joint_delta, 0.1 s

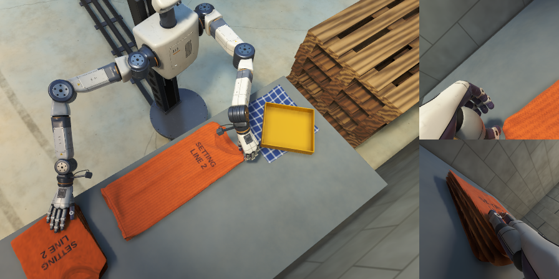R joints 74 111 -107 74 15 -8 95, 289 -881 797, 26 -33 -91, 57 -71 42, 30, tips 56 104 74, 26 143 97, 4 153 102, -18 145 98, -40 123 85. L joints 94 -11 -88 46 65 -67 47, 685 -158 903, 0 0 -100, -97 26 0, 31, tips 15 -24 124, 21 -70 125, 4 -70 125, -13 -69 122, -28 -72 110. Torso joints 554. Base. Camera 845 -584 2006, -27 30 -91, 73 69 2

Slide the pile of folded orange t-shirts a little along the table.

R517530477512490533495485i499496504m499494506r499498503l500500500 L500496500495500500498500t500501500i500500501m500500500r500500500l500500500 B500500500
